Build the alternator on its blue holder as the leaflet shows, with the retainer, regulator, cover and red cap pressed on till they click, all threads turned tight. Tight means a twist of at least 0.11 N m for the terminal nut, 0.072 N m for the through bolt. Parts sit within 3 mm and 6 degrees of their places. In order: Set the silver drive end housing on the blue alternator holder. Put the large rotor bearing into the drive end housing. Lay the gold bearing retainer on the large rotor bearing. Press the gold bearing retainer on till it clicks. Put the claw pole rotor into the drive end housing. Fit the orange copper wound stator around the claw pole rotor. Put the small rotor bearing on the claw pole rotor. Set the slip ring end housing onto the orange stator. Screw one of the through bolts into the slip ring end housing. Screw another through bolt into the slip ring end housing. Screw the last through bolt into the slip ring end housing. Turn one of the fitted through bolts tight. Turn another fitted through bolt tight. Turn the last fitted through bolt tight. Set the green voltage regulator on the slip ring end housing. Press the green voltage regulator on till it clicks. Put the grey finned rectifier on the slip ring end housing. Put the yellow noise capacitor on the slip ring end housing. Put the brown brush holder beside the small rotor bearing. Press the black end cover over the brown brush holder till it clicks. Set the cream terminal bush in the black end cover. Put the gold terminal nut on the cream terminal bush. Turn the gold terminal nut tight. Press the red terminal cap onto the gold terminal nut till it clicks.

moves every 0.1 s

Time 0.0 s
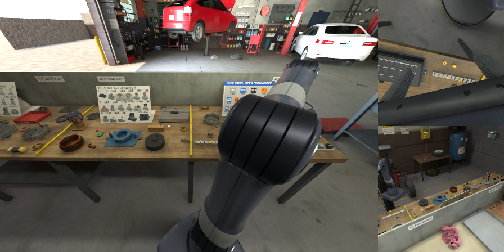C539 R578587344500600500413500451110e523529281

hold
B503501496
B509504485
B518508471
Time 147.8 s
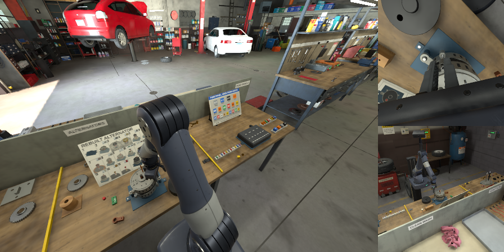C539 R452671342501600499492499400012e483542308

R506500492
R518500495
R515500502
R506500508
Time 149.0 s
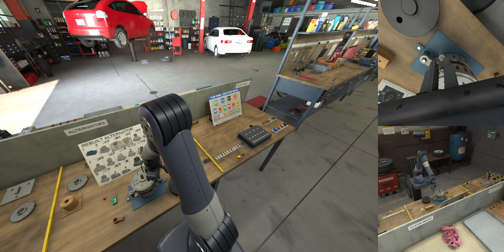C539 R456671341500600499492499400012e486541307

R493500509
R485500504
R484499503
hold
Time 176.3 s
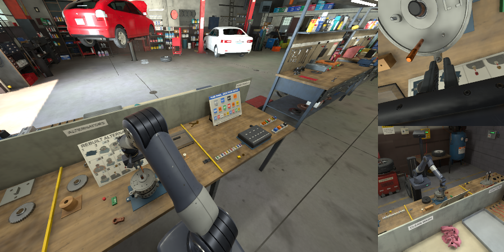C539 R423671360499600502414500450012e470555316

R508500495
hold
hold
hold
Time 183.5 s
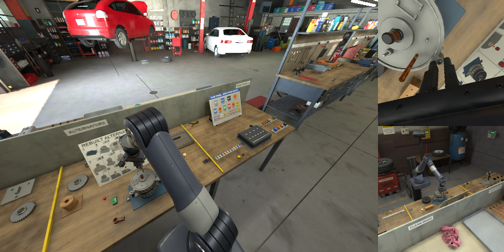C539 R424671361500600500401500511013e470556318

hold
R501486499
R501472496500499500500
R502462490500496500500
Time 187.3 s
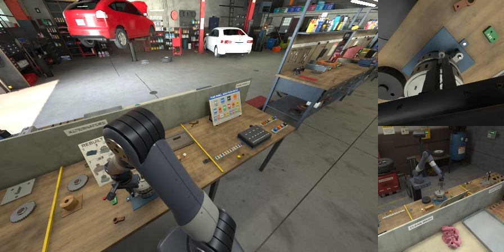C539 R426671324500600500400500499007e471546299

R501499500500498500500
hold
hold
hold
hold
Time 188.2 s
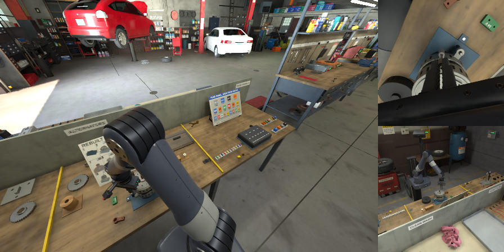C539 R425671324500600500403500523008e471546299

R499499500500530500500
R499499500500530500500
R500499501500531501500
R500499501500530501500
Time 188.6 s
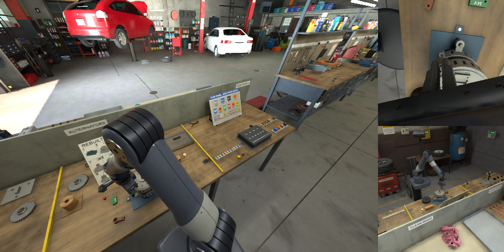C539 R425671325500600500422500563007e470546299

R500499501500530500500
R501499501500527500510
R501499501500517500505
hold
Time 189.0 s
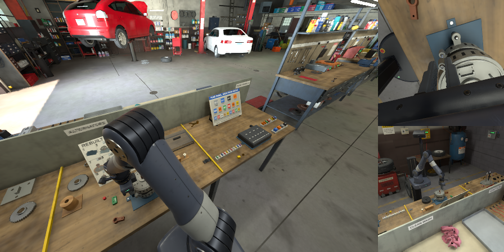C539 R424671325500600500451500587013e470546300

hold
R501500499500499500500
R501500499500494500500
R502500499500486500500
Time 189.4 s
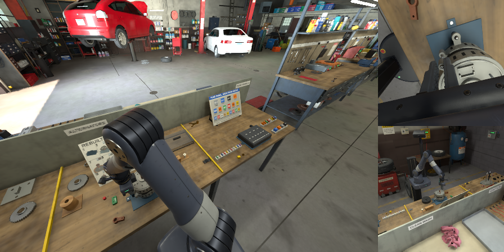C539 R424671325500600500449500586013e470546300

R503499499500469501500
R503499499500453501500
R503499499500446500500
R503499499500445500500
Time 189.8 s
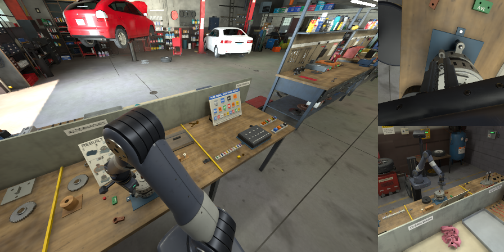C539 R425671324500600499408500540013e471546299

R504499499500450500500
R504499500500459500488
R502500500500475500500
R501500500
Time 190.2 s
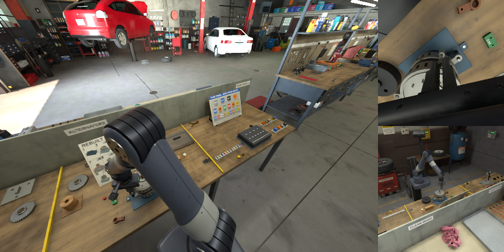C539 R426671324500600499402500482008e471545299

hold
hold
hold
R500500500500510500500
R500500500500520500500
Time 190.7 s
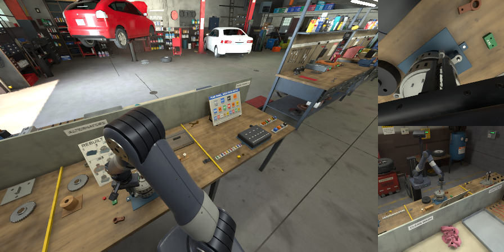C539 R426671324500600499401500487008e471545299

R500500500500525500500
R500500500500526501500
R500500500500520501500
R500500500500513500500
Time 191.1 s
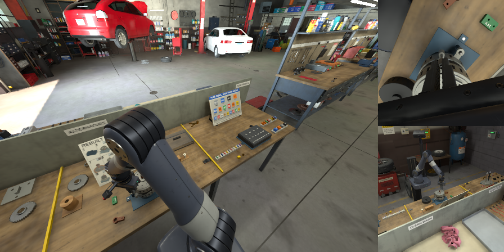C539 R425671324499600499402499521007e471545299

R500500500500510500500
R500500500500509500500
R501499500500509500500
R500499500500510500500
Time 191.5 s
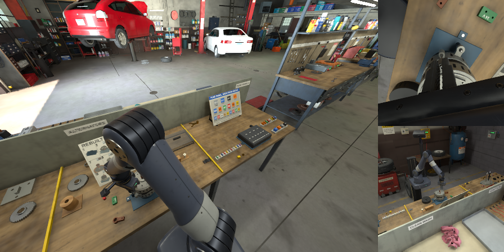C539 R425671324500600500406500535008e471546299

R501499500500499500500
hold
hold
hold
hold
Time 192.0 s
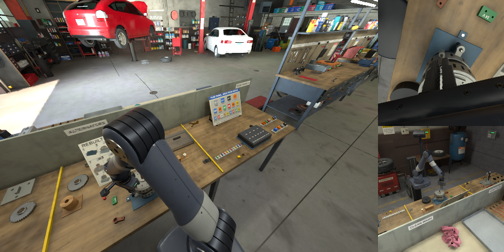C539 R425671324500600499406500534007e471546299

R501499501500513500500
R500499501500527500500
R500499501500532501500
R500499501500532501500
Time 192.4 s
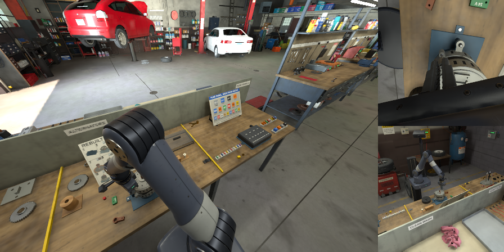C539 R425671325500600499421500562007e471546299

R500499501500532500500
R500499501500529500510
R501499501500518500506
R501499500
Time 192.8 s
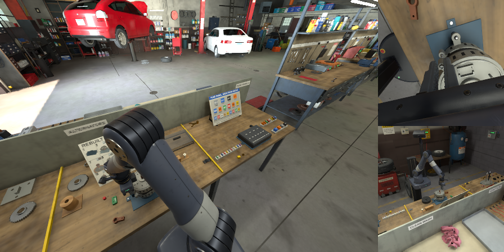C539 R424671325500600499451500587013e470546300

R501500500
hold
hold
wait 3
R502500499
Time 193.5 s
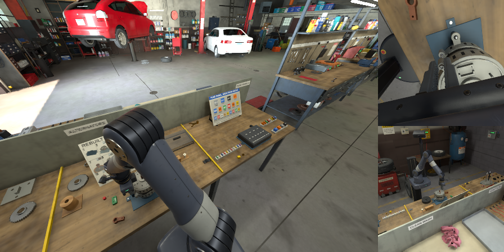C539 R424671325500600499451500587013e470546300

hold
hold
hold
R505488502500495500500
R509478505500487500500
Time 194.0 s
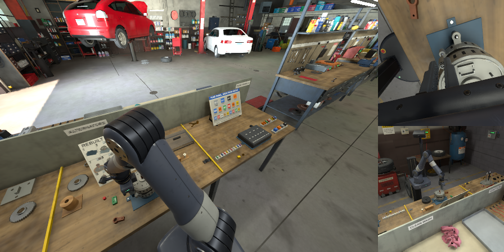C539 R425669325500600499449501586013e472545299

R513480507500476500500
R516487508500465500500
R516493509500460500500
R515495508500459500500
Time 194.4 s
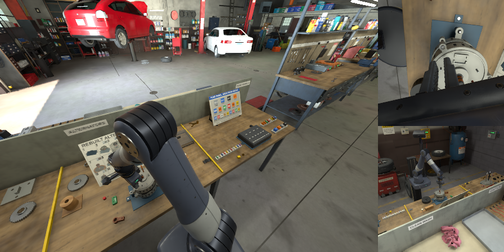C539 R431663329500600499415500553013e478541299

R514497508500459500500
R513497507500459500500
R513497507500459500500
R513498507500459500500
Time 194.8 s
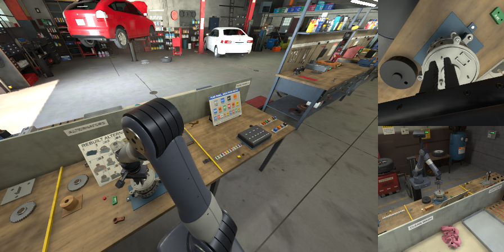C539 R436662332500600499400500494013e482540299

R513499507500459500500
R512500506500460500500
R512500506501459500500
R512500507501459500500
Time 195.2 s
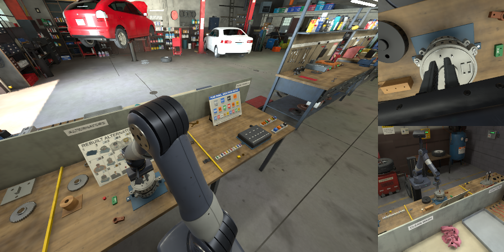C539 R441662335500600499422499437013e484539300

R512501507500459500500
R512502507500459500500
R513502507500459500500
R514502507500459500500
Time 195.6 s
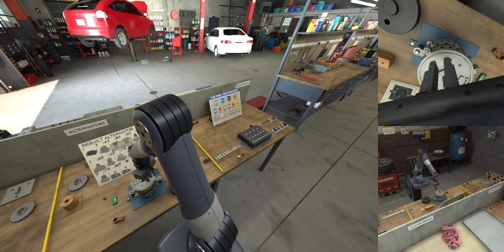C539 R446663338500600499473499404013e486539302

R514504508500459500500
R514505508501459500500
R514509507501461500500
R512512507500464500500
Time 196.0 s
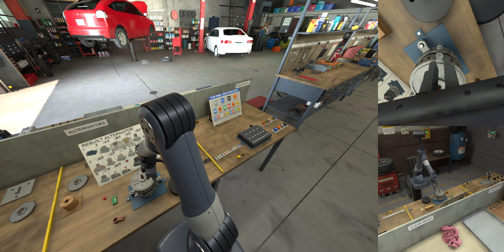C539 R452666341500600500533500406013e487539304

R507509504500478500500
hold
R501499499500499500500
R501499500
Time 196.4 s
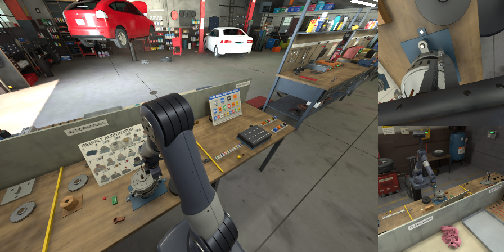C539 R454668342500600499551499414013e487540306

hold
hold
R500503500501500500500
R500506500
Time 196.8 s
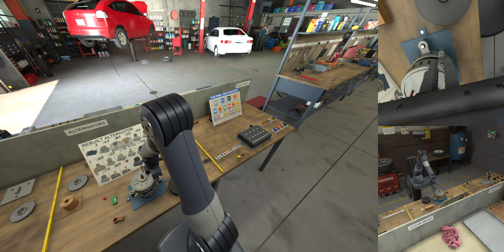C539 R454669342500600500551500414013e487541307

R500507500
R500505500
R501503500
hold
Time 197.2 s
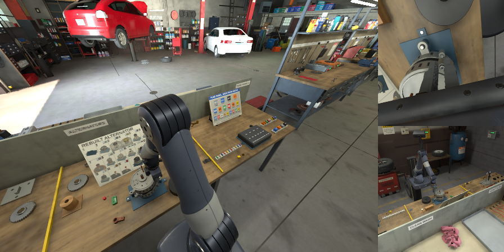C539 R454671342500600500551500414013e485542308

R501500500
R501500500500500500487
hold
hold
hold
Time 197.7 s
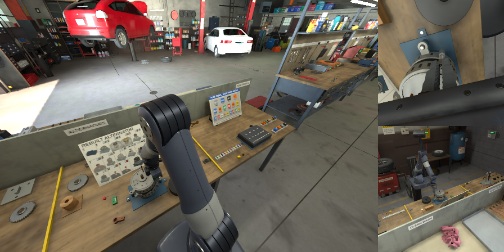C539 R454671342500600500551500414008e485542308

hold
hold
R501499499500509500500
R501499499500519500500
R501499499500525500500
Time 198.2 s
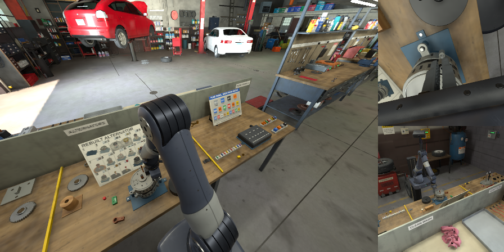C539 R454671342500600500539500408007e485542308

R501500500500492500500
hold
hold
hold
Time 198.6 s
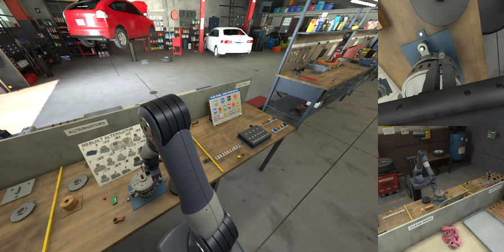C539 R454671342500600500545500411007e485542308

hold
R501500499500513500500
R501500498500526501500
R500500498500531501500
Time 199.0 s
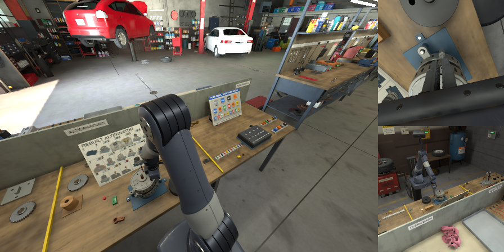C539 R454671342500600500522500402008e485542308

R500500498500532500500
R500500498500532500500
R500500498500531500500
R501500498500531500500
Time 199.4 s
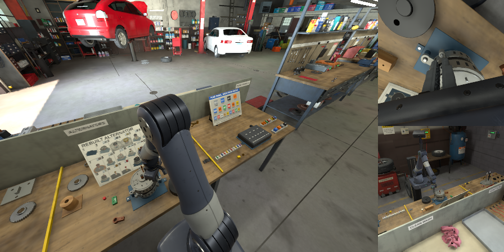C539 R454671341500600500474500403007e485542307

R501500498500531500500
R500500498500531501500
R500500498500529501510
R500500499500518500505
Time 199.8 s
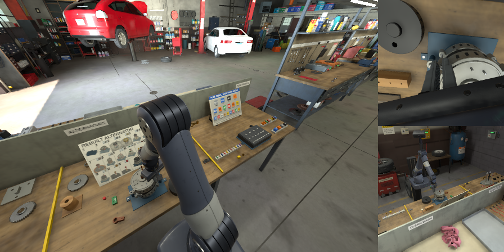C539 R453671340500600500436500423013e485541307

R500500500500507500500
R501499500
R501499500500499500500
R501499500500494500500
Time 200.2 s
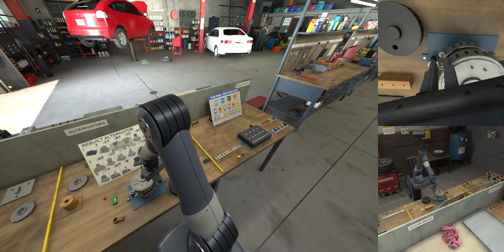C539 R453671340500600500435500424013e485541307

R501500500500486500500
R502500501500469500500
R502500502500453500500
R501499503500446500500
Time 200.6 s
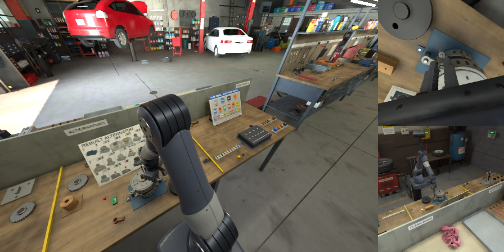C539 R454671341500600500483500401013e485541307

R501499503500445500500
R501500502500450499500
R500500502500459500488
R500499501500475500500
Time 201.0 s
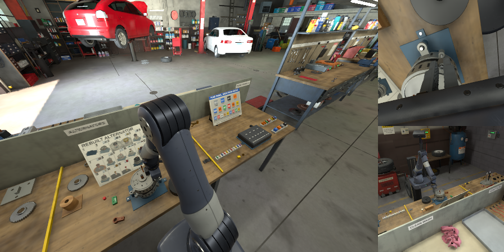C539 R454671342500600500549500413009e485542308

hold
R501499500500499500500
hold
hold
R501499499500510500500
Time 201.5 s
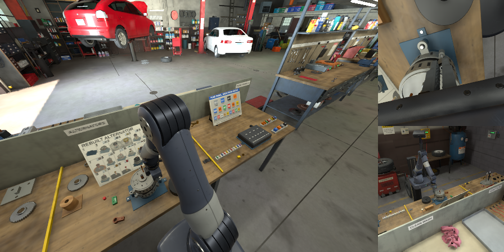C539 R454671342500600500551500414007e485542308

R501499499500520500500
R501499498500524500500
R501500498500525500500
R501500499500520500500
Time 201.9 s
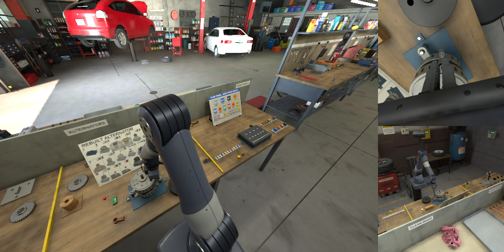C539 R454671342500600500520500402008e485542308

R501500500500490500500
hold
hold
hold
